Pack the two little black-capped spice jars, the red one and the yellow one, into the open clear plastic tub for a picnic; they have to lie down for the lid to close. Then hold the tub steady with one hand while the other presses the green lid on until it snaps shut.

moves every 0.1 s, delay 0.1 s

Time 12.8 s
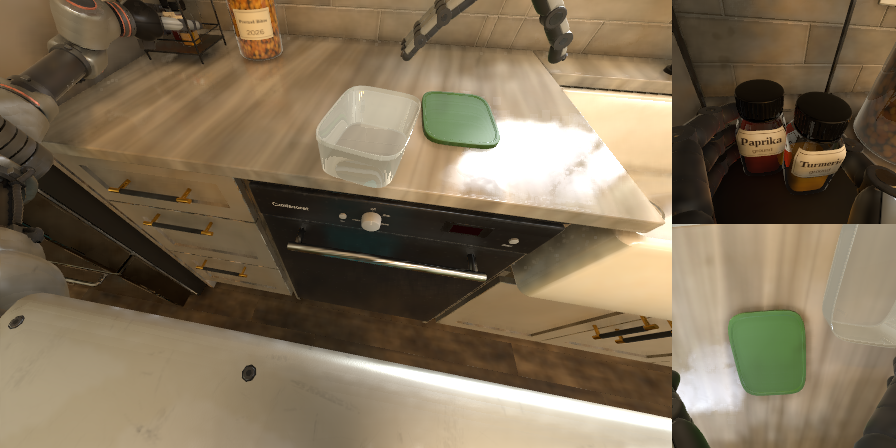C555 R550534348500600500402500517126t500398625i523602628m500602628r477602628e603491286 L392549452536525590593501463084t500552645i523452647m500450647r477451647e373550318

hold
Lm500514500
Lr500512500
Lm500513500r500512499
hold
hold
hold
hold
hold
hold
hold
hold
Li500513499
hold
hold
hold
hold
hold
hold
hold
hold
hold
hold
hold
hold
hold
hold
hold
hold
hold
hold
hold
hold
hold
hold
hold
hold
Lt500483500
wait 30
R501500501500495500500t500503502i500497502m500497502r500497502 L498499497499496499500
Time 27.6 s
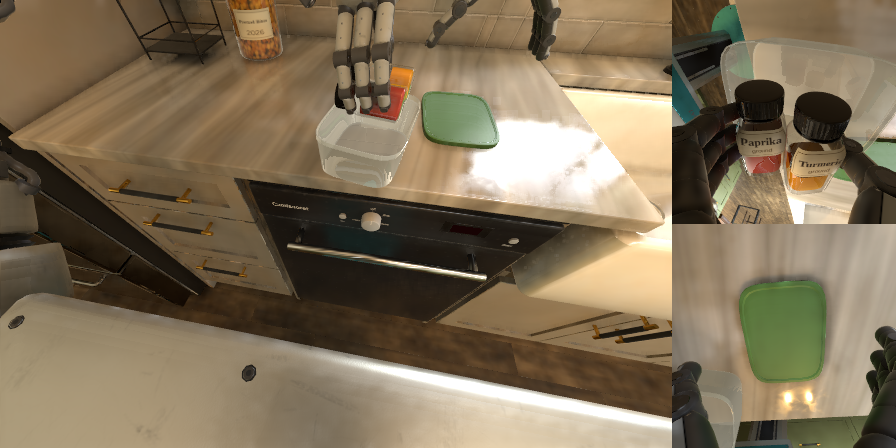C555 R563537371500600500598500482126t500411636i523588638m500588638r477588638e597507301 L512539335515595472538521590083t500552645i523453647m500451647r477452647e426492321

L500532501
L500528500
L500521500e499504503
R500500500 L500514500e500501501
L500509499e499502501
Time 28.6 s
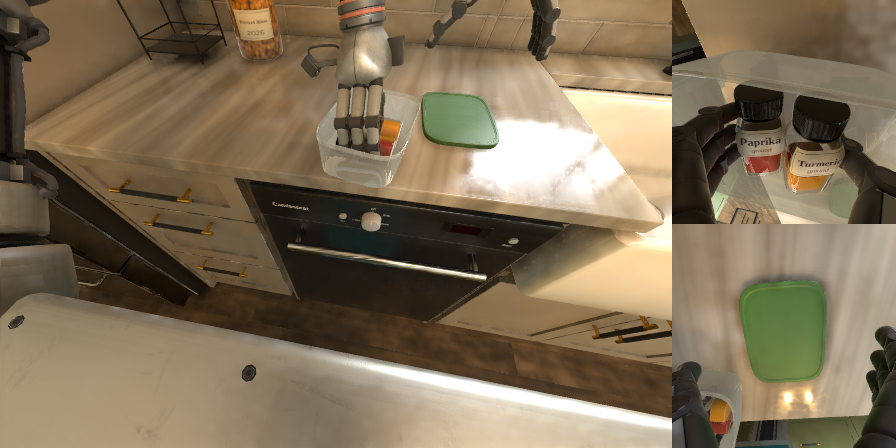C555 R563537371500600500598500482126t500411636i523588638m500588638r477588638e597507302 L513559336516595473538520590085t500552645i523451647m500449647r477451647e424498325

Lt500504500i500499500m500499500r500499500
Lt500508500i500494500m500495500r500494500
Lt500513500i500489500m500491500r500490500
Lt500514500
Lt500514499i500495500m500496500r500496500
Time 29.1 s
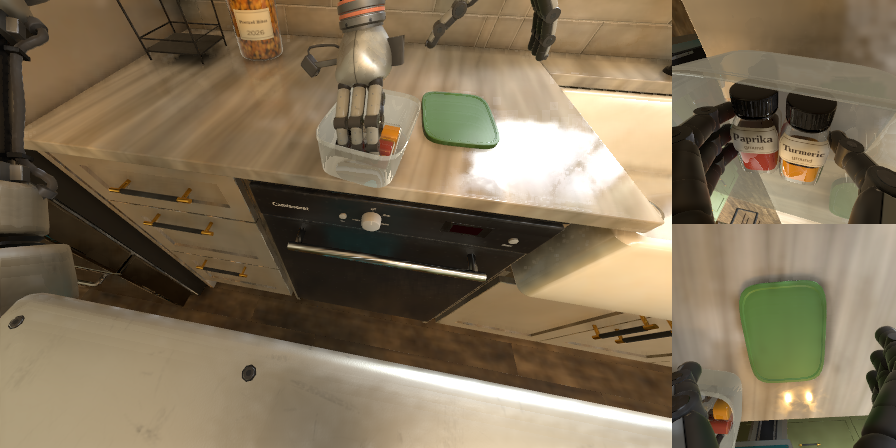C555 R563537371500600500598500482126t500411636i523588638m500588638r477588638e597507302 L513558336516595473538520590093t500554645i523445647m500444647r477445647e424498325

Lt500512498
Lt500510498m500501500
Lt500509498
L499504501t500508498
hold
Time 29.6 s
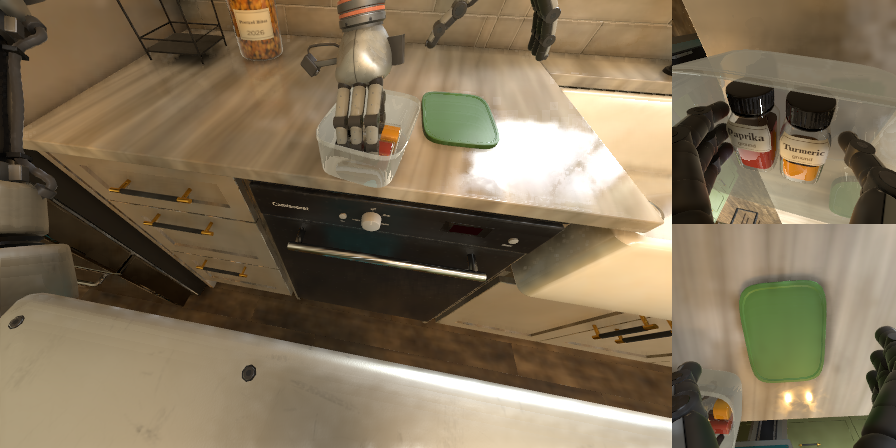C555 R563537371500600500598500482126t500411636i523588638m500588638r477588638e597507302 L513558336516595473538519591107t500565644i523440647m500440647r477440647e424498325

Lt500505499
L499503500t500503500
Lt500501500
R500502501t500501500 L500501500t500499501
R500507498i500499501m500499501r500499501 L500494500t500498501
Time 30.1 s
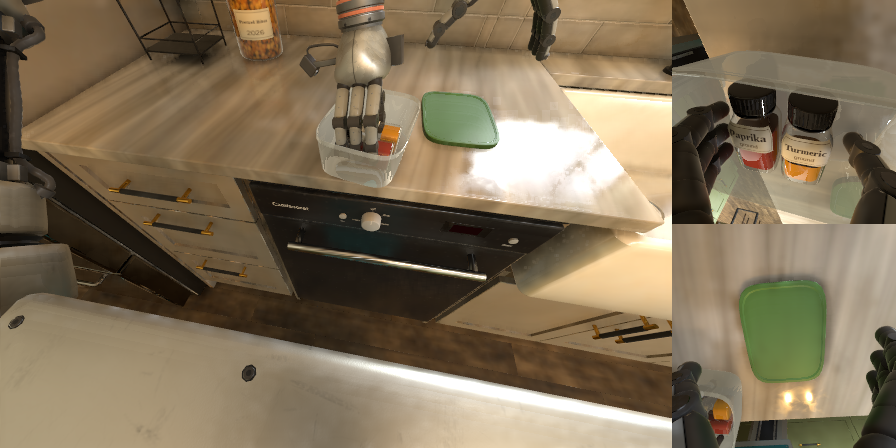C555 R563537371500600500598500482126t500411636i523588638m500588638r477588638e597507302 L512558335516595473538519590110t500569644i523440647m500440647r477440647e423498325

R499515495 L500486500t500497501
R499523491 L500477500500500501500t500494501
R499529489 L500472499502500501500t500494501
R498530489 L501472499506500503500
R498528492 L501474500510500505500t500497500
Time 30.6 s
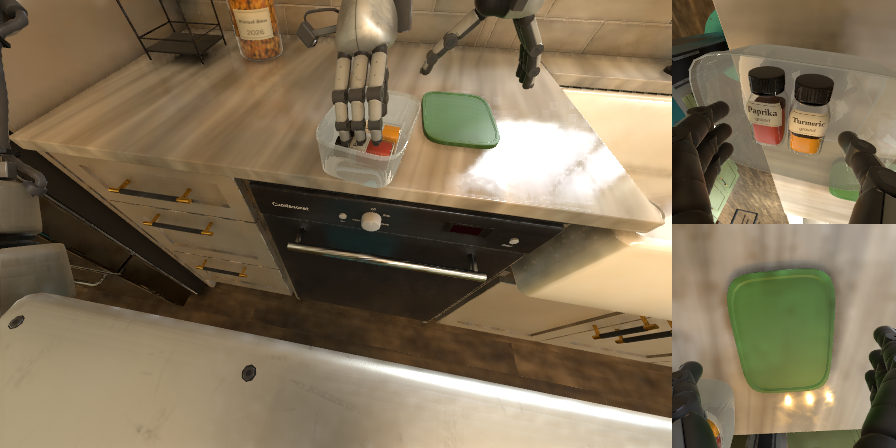C555 R562548367500600500598500482126t500412636i523587638m500587638r477587638e604511300 L512548335515596475537518591105t500563645i523440647m500440647r477440647e424494323

R500524495 L501477499513501506500
R500520497 L501481499514501506500
R499517499 L501485500512501505500
R500513500 L501489501508501504500
R500508500 L500494501504500503500
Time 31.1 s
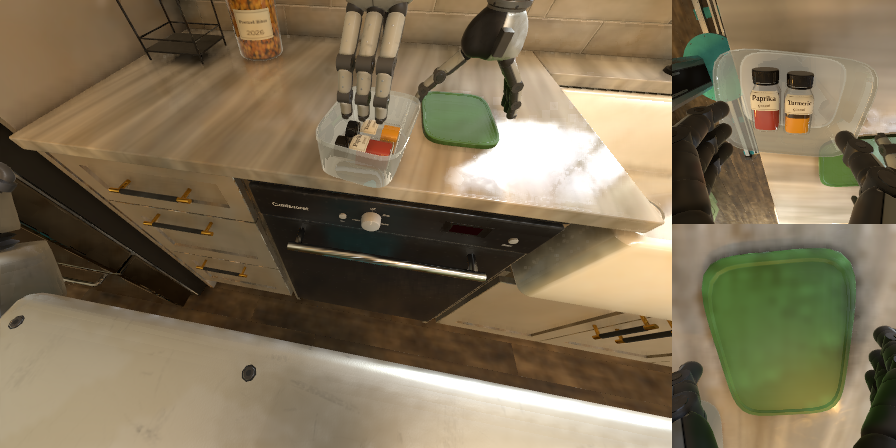C555 R561560365500600500598500482126t500412636i523587639m500587639r477587639e610517300 L512537336505600496538501593103t500561645i523440647m500440647r477440647e429483314

L500498500501500501500
hold
hold
hold
R500504500
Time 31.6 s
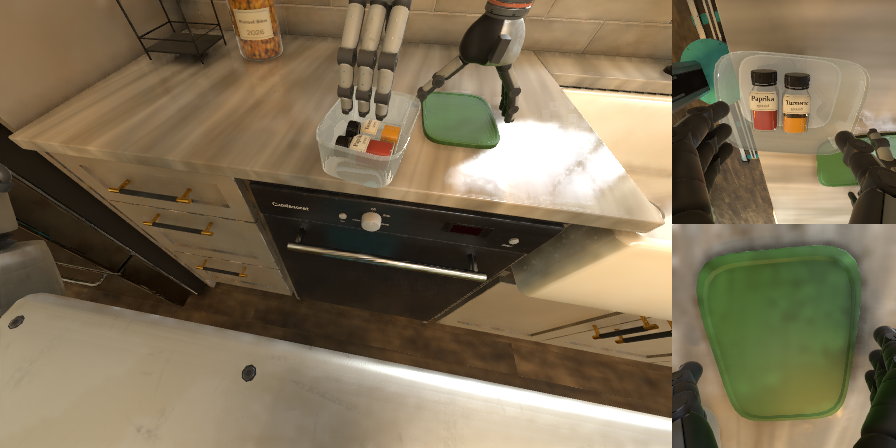C555 R562561365500600500598500482126t500412636i523587639m500587639r477587639e610518299 L513536336503600498538500592103t500561645i523440647m500440647r477440647e431482312

R500506500
R500504500
R500502500
hold
R500500500t500499500i500496502m500496502r500496502
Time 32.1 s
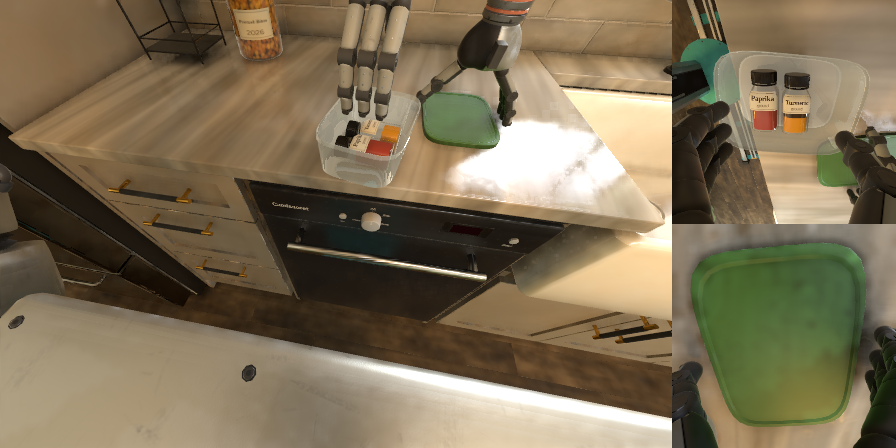C555 R562563365500600500598500482126t500412636i523587639m500587639r477587639e611519300 L512536336503600498538500592103t500561645i523440647m500440647r477440647e431482312

Rt500505504i500491506m500491506r500491506
Rt500509506i500488507m500488507r500488507
Rt500511507
Rt500507504i500495503m500495503r500495503
Rt500501500i500501500m500499500r500501500
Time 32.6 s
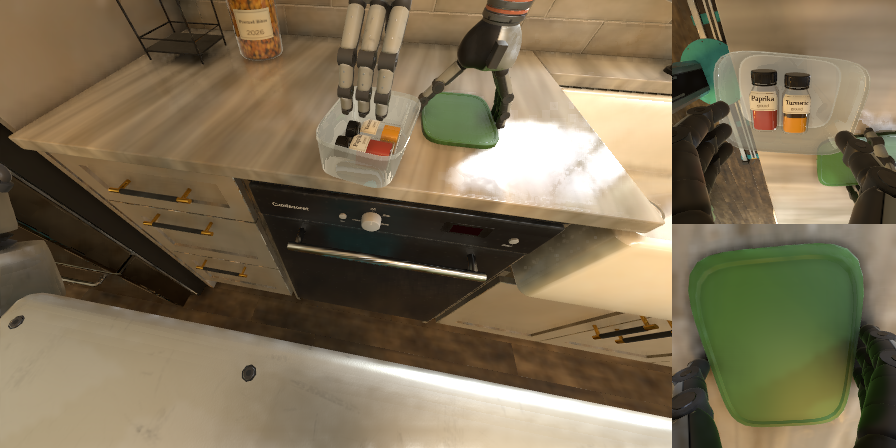C555 R562563365500600500598500482126t500417641i523577645m500577645r477577645e611519300 L512536336503600498538500592103t500561645i523440647m500440647r477440647e431482312

Rt500505502i500497501m500497501r500497501
Rt500510504i500494502m500494502r500494502
Rt500513506i500492503m500493503r500492503
Rt500514506i500492503m500492503r500492503
hold
Rt500514506i500492503m500491503r500492503
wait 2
R500500501
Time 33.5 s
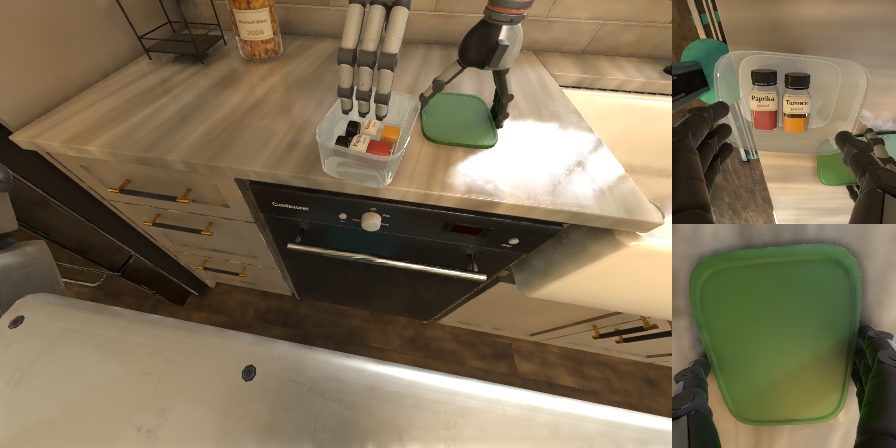C555 R562563365499600500598501482126t500418641i523576645m500576645r477576645e611519300 L512536336503600498538500592103t500561645i523440647m500440647r477440647e431482312

hold
R500501500
Rt500511505i500497502m500497502r500497502
Rt500515506i500492502m500493502r500493502
Ri500493502m500493502r500493502 L500501501
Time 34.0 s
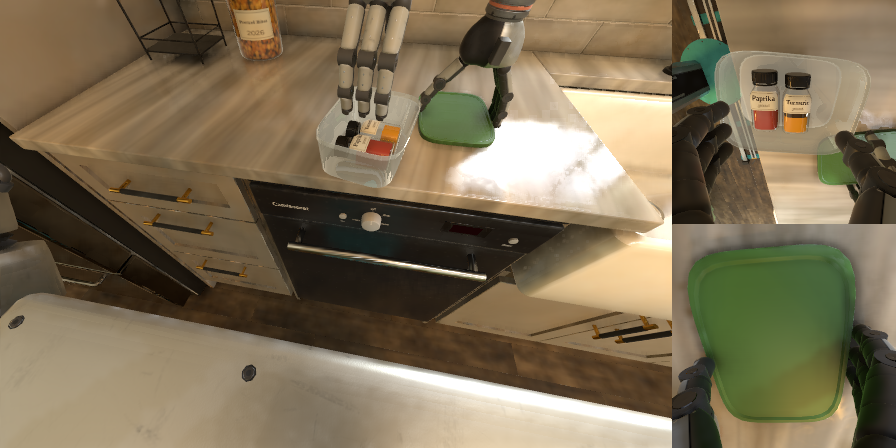C555 R561562365498600501598502482126t500422643i523572647m500572647r477572647e611519300 L513536336503600499538500592103t500561645i523440647m500440647r477440647e431482312

Rm500494502
Rt500514505i500493501m500494501r500494501
R500502501t500508503i500499499m500500499r500500499
R499500501t500497498i500510495m500510495r500510495
R498501501t500489494i500517492m500517492r500517492
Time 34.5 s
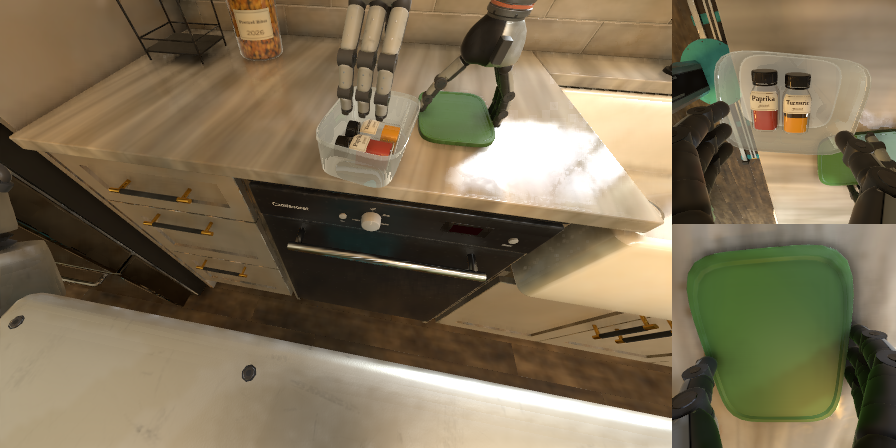C555 R562561365498600501598502482126t500423644i523570646m500570647r477570647e611519299 L512536336503600498538500592103t500561645i523440647m500440647r477440647e431482312

R498503501t500487492i500516492m500516492r500516492
R498503501t500487492i500510495m500510495
R497503501t500491493
R497505501t500495496
R497506501t500499500
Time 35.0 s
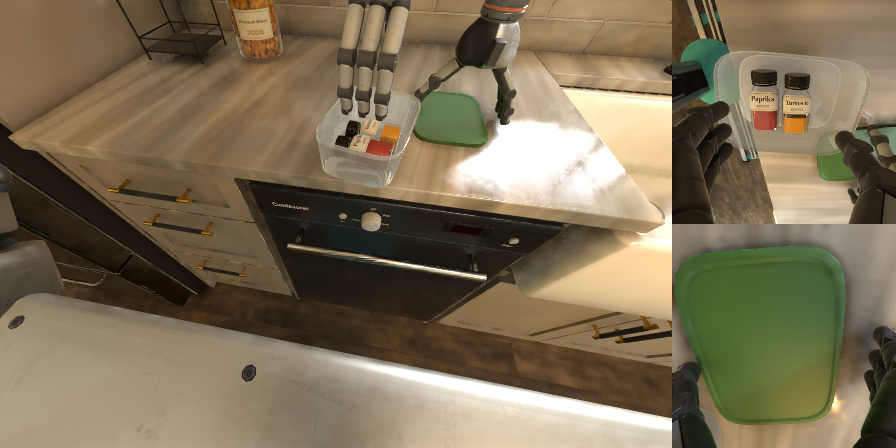C555 R561562366499600500598501482126t500411636i523587639m500587639r477587639e610519300 L512536336503600498538500592103t500561645i523440647m500440647r477440647e431482312

R499505500t500502502
R500504500
R500503500t500505503
Rt500502502
Rt500501501
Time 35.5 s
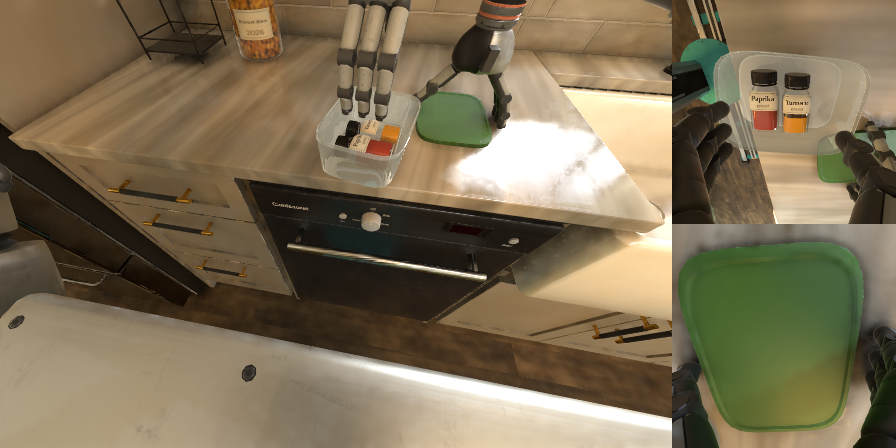C555 R560565366500600500598500482126t500411636i523587639m500587639r477587638e610520300 L512536336503600498538500592103t500561645i523440647m500440647r477440647e431482312

hold
Rt500505503i500496502m500496502r500497502
Rt500508505i500491506m500491506r500492506
Ri500488507m500488507r500488507
Rr500489507
Rt500506503i500493504m500493504r500492504
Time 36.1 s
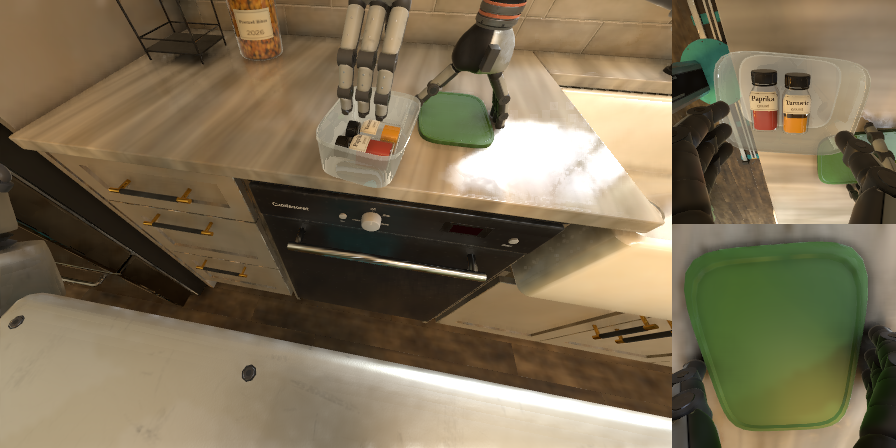C555 R560564366500600500598500482126t500415640i523583642m500583642r477584641e610520301 L512536336503600498538500592103t500561645i523440647m500440647r477440647e431482312

Rt500506503i500494503m500494503r500494503
Rt500501501i500498501m500498501r500496502
Rt500506503i500495502m500495502r500494503
Rt500511505i500492503m500492503r500491504
Rt500515506i500490504m500490504r500489504
hold
R500504501t500515506i500490504m500490504r500489504
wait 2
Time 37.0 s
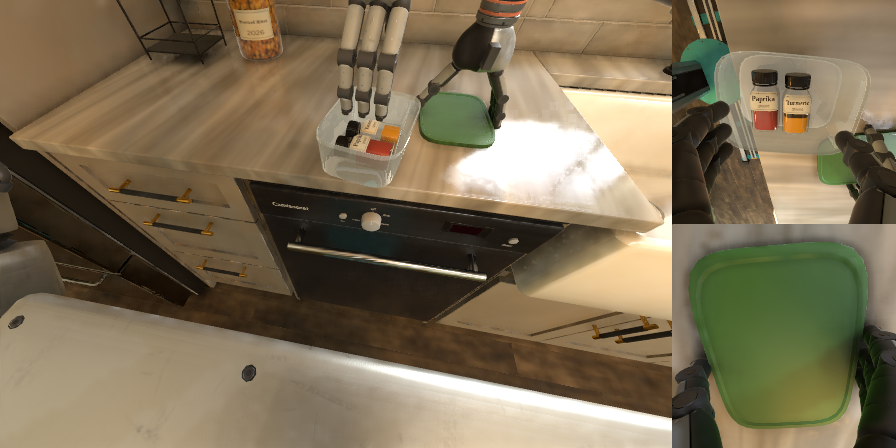C555 R560564366500600500598500482126t500419642i523579644m500579644r477579644e609519301 L512536336503600498538500592103t500561645i523440647m500440647r477440647e431482312

R500503501
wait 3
R500496501 L498498501504504500500e497494494
R500488501 L495496501508509500500
R500481500 L492494500510512500500
R500475499500500500500 L491493499511514500500
R500468500 L491493500512514500500
